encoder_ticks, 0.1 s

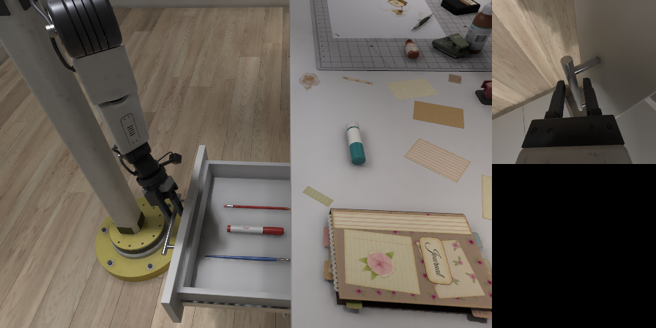R joints 56 112 90 -11 -49 -133, 276 -200 27, 36 -28 -89, 92 -2 38, 28. Camera 522 -651 721, -9 66 -74, 100 8 -4
2688,3327,3075,1925,1486,540,28

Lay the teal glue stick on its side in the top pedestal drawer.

2678,3292,3138,1959,1471,597,28
